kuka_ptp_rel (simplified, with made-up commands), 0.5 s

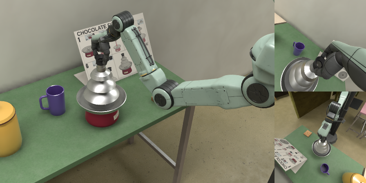R joints -9 52 88 -5 -102 7, 791 120 351, 1 1 -100, 100 0 1, 22, tips 19 27 148, 20 84 149, 8 54 76, -14 52 67. Torso joints 741. Camera -256 853 1128, 59 -54 -60, -65 -76 5

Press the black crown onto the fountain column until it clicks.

PTP_REL {A1 0.02, A2 -1.23, A3 0.21, A4 0.03, A5 1.04, A6 0.08}
GRIP(6.9)
